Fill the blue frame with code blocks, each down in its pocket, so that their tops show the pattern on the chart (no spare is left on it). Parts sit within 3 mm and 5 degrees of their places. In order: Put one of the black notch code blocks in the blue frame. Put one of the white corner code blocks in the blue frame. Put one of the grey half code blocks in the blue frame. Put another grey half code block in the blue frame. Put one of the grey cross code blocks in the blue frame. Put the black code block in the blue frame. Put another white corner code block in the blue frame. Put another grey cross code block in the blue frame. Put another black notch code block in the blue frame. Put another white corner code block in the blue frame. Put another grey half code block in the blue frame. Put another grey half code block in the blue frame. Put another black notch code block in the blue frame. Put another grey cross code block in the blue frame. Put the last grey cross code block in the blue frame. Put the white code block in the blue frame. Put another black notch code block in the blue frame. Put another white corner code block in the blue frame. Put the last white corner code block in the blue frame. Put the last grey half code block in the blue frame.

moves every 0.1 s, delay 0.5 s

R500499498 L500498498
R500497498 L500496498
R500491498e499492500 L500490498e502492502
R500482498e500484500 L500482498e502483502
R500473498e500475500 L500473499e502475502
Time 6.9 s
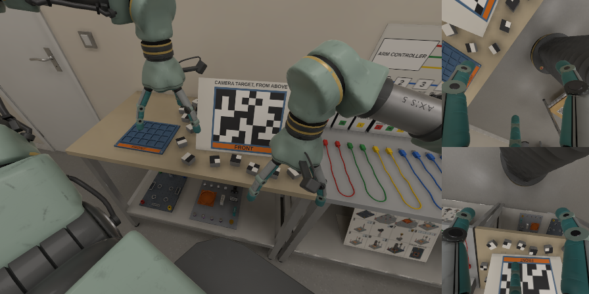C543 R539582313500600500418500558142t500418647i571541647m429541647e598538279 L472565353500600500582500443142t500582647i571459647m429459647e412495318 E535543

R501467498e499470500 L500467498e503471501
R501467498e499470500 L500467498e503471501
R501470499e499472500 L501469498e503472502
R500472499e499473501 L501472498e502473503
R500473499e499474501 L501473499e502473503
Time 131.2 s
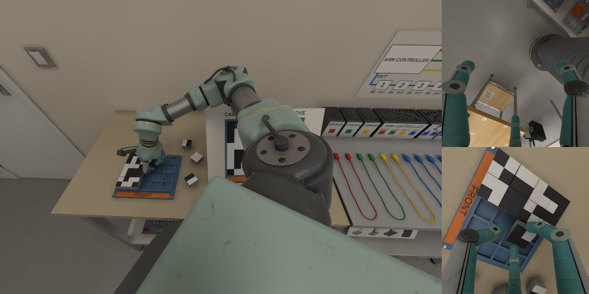C550 R433650357473596503504498600040t500474646i526513646m474512646e515570370 L385562189500600500548500588142t500582647i571459647m429459647e426493132 E438550

R501500499t500498500i497501499m502502500
Rt500491501i504505500m495506501
Rt500489501i506506500m493507500
R501499499i506506500m492506500
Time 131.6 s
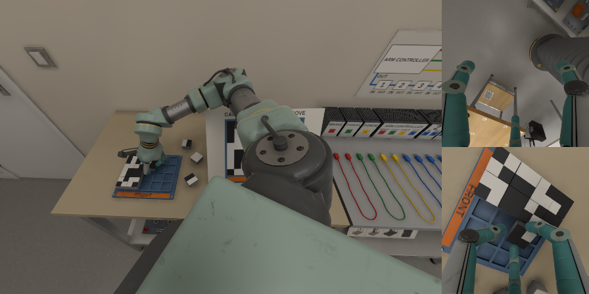C550 R433652357473596503504498600040t500474646i527513646m475512646e514571370 L385562189500600500548500588142t500582647i571459647m429459647e426493132 E438550

Ri504503500m496503500
Ri501501500
Rt500499500
hold
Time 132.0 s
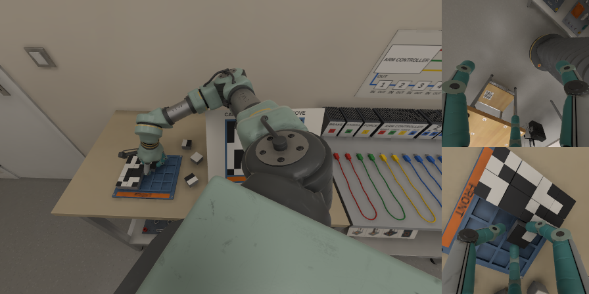C550 R433652357473596503504498600044t500471646i528514646m473514646e514571370 L385562189500600500548500588142t500582647i571459647m429459647e426493132 E438550

hold
R501494499
R501489499
R501482500
R501478500
R501476500
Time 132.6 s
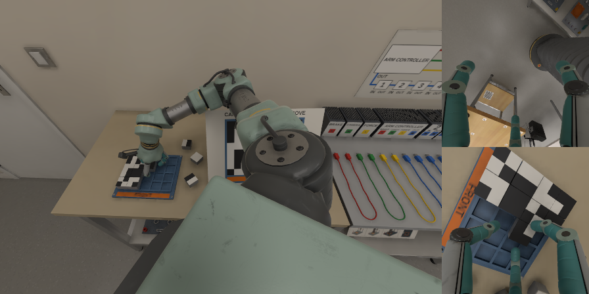C550 R433653357473596503504498600060t500462647i533519647m467519647e514571370 L385562189500600500548500588142t500582647i571459647m429459647e426493132 E438550

R501478499
R501484499
hold
hold
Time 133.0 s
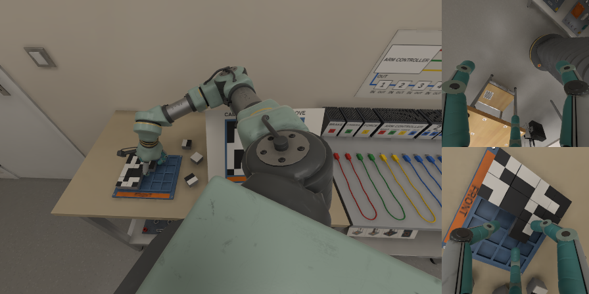C550 R433649357473596503504498600060t500462647i533519647m467519647e515570370 L385562189500600500548500588142t500582647i571459647m429459647e426493132 E438550

hold
hold
hold
R500499499 B500500499
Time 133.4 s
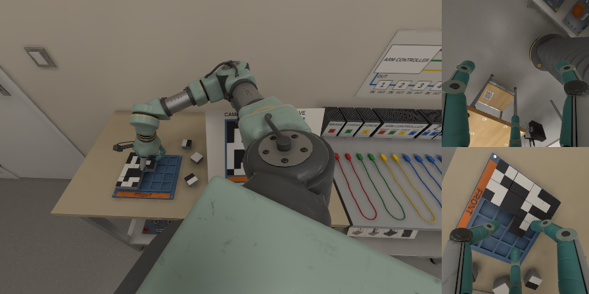C550 R433642357473596503504498600060t500462647i533519647m467519647e515567371 L385562189500600500548500588142t500582647i571459647m429459647e426493132 E438550

R499499498500499500500 B501501498
R498499498 B501501496
R497499497500499500500 B501501495
R497499497500499500500 B501502494
R497498496500498500500 B502502493
R496498495500498500500 B503502491
R494498494500497500500 B503502490
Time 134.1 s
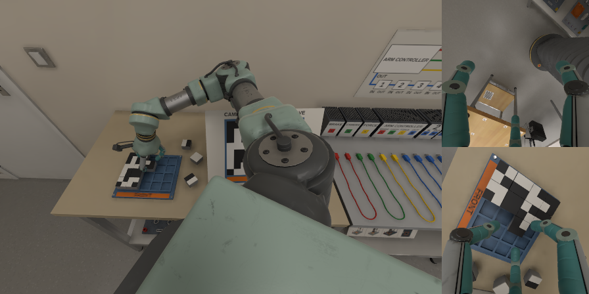C550 R433642357473596503503498600060t500462647i533519647m467519647e515566371 L385562189500600500548500588142t500582647i571459647m429459647e426493132 E438550

R494499494500497500500 B503503489
R493499493500497500500 B503503488
R493499492500497500500 B503504486
R492499492500497500500 B503504485
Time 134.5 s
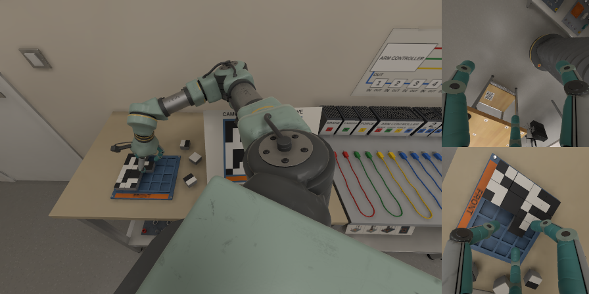C550 R432642356473596502502498600060t500462647i533519647m467519647e514567371 L385562189500600500548500588142t500582647i571459647m429459647e426493132 E438550

R492499491500496500500 B504504484
R491499490500496500500 B504504484
R490499490500496500500 B504505483
R490499489500496500500 B505505481
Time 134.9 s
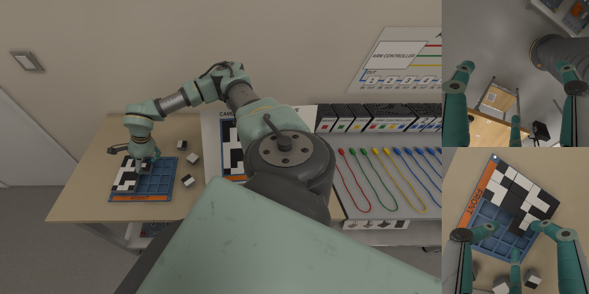C550 R429642354473596501498498600060t500462647i533519647m467519647e511567370 L385562189500600500548500588142t500582647i571459647m429459647e426493132 E438550

R490498488500495500500 B505505480
R489499488500495500500 B505505480
R489499487500495501500 B505505479
R489499486500495501500 B506505478
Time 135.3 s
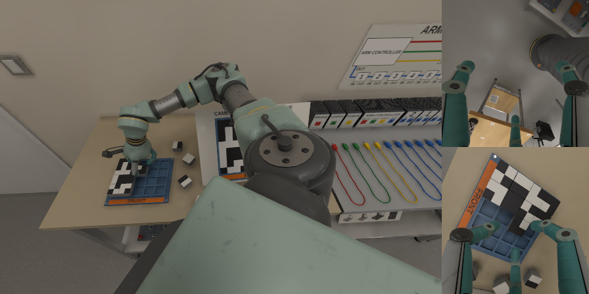C550 R426642351473596500494498600060t500462647i533519647m467519647e508567370 L385562189500600500548500588142t500582647i571459647m429459647e426493132 E438550

R489498486500494500500 B506506478
R488498485500494500500 B506506477
R488498485500494500500 B506506476
R488499484500494500500 B506506476
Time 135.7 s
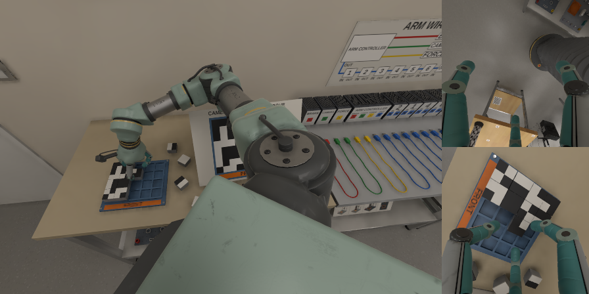C550 R422642347473596498488498599060t500462647i533519647m467519647e503568369 L385562189500600500548500588142t500582647i571459647m429459647e426493132 E438550

R489499484500494500500 B506506476
R489499483500494500500 B506506475
R489499483500494501500 B506507475
R489499482500494501500 B506507475
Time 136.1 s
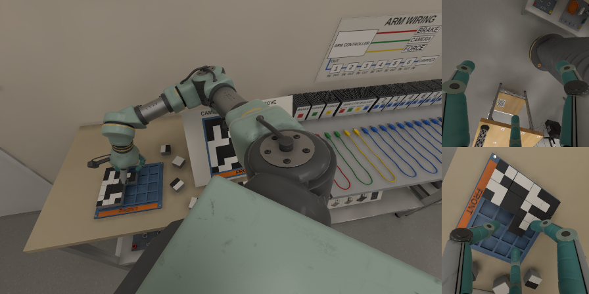C550 R418642343473596497482498598060t500462647i533519647m467519647e498568367 L385562189500600500548500588142t500582647i571459647m429459647e426493132 E438550

R489498481500494500500 B506507474
R490498481500494500500 B507506474
R490499482500494500500 B507506474
R490499482500494500500 B507506474
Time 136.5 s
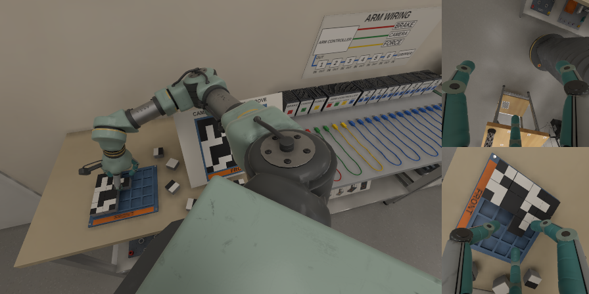C550 R413642337474596495475498597060t500462647i533519647m467519647e493568365 L385562189500600500548500588142t500582647i571459647m429459647e426493132 E438550

R491499482500494500500 B506507474
R492498481500493500500 B506507475
R492498481500493500500 B506507475
R492498481500494501500 B507506475
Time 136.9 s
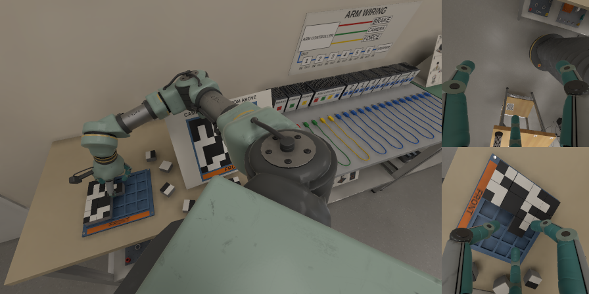C550 R409642331474596493468498595060t500462647i533519647m467519647e487569363 L385562189500600500548500588142t500582647i571459647m429459647e426493132 E438550

R492499481500494501500 B506506475
R493499482500494500500 B506506476
R494499482500494500500 B506506476
R494498482500494500500 B506506477
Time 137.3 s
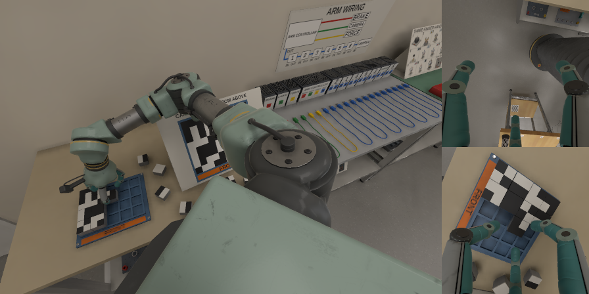C550 R406642324475596491461498592060t500462647i533519647m467519647e482569359 L385562189500600500548500588142t500582647i571459647m429459647e427493132 E438550

R495499482500495500500 B506506477
R495499482500495500500 B506506478
R496499483500495500500 B505506478
R496499484500495500500 B505505479
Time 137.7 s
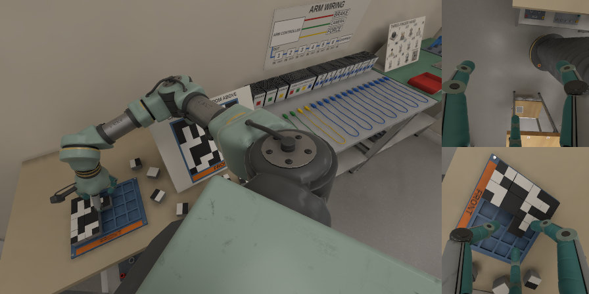C550 R402642318475596489454498589060t500462647i533519647m467519647e478569357 L385562189500600500548500588142t500582647i571459647m429459647e427493132 E438550

R497498485500495500500 B505505480
R497498485500495501500 B505505481
R497499486500495501500 B504505482
R498499486500496500500 B504504483
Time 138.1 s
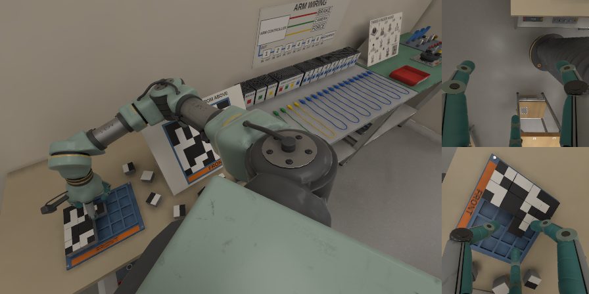C550 R400642311476596488448498585060t500462647i533519647m467519647e473569354 L385562189500600500548500588142t500582647i571459647m429459647e426493132 E438550

R498499486500496500500 B504504484
R499498487499496500500 B504504485
R499498489499496500500 B504504486
R499498489500497500500 B503503487
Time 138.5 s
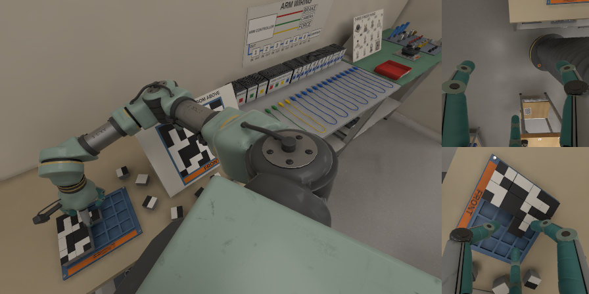C550 R398642306477596486443498582060t500462647i533519647m467519647e470569351 L385562189500600500548500588142t500582647i571459647m429459647e427493132 E438550

R499499490500497500500 B503503488
R500499491 B503503489
R500499493500498500500 B503503490
R500499493500498500500 B502502492
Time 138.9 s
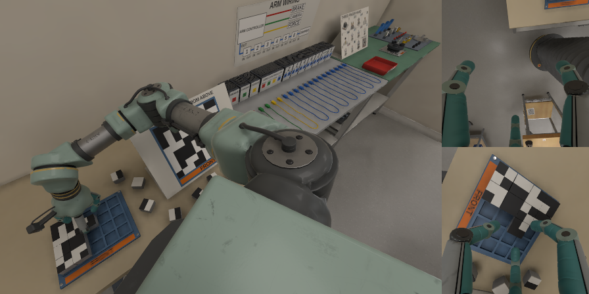C550 R397642301478596485439498579060t500462647i533519647m467519647e467570349 L385562189500600500548500588142t500582647i571459647m429459647e427493132 E438550

R501498494500498500500 B501502493
R501498495 B501501494
R502498496500499501500 B501501495
B501501497
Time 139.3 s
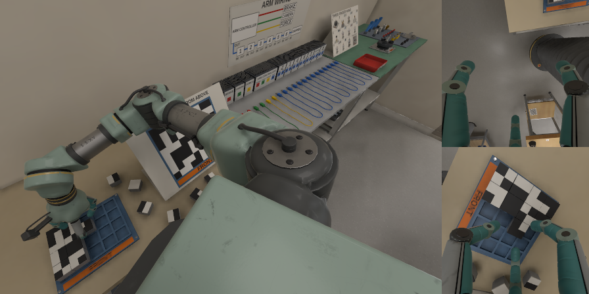C550 R396642297478596484436498577060t500462647i533519647m467519647e465570347 L385562189500600500548500588142t500582647i571459647m429459647e427493132 E438550

R501499499500499500500 B501501498
hold
hold
hold
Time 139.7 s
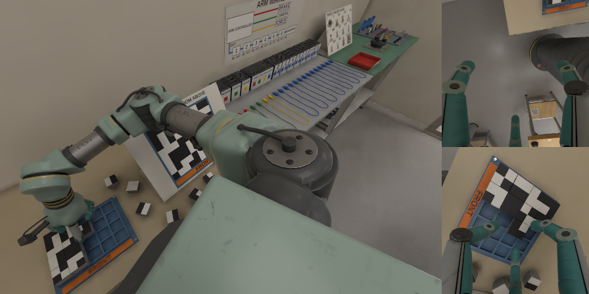C550 R396642295479596483434498575060t500462647i533519647m467519647e464570346 L385562189500600500548500588142t500582647i571459647m429459647e427493132 E438550

hold
E503500
E522500
E552500
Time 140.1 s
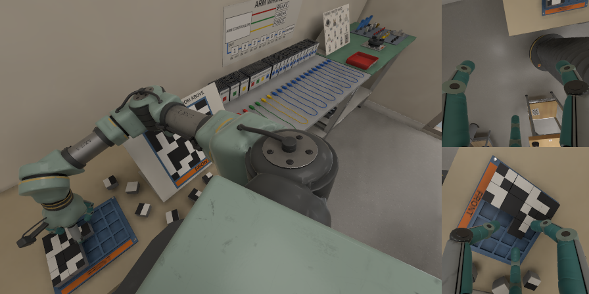C550 R395642294479596483433498575060t500462647i533519647m467519647e463570345 L385562189500600500548500588142t500582647i571459647m429459647e427493132 E438550

E584500
E601500
E598500
E572500
